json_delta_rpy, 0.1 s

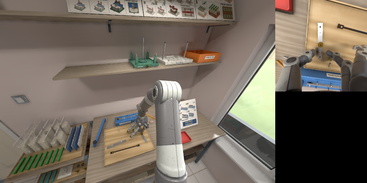R 557 -70 97, 0 0 -100, -15 99 0, 32, tips 0 -29 176, 30 119 162, 0 26 178, -30 125 157. Base. Camera 25 130 886, 81 -25 -53, -29 -96 0

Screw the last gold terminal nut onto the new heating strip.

{"arm": {"position": {"x": -0.8, "y": -1.0, "z": -10.5}, "rotation": {"roll": 0.1, "pitch": 0.0, "yaw": 0.6}}}
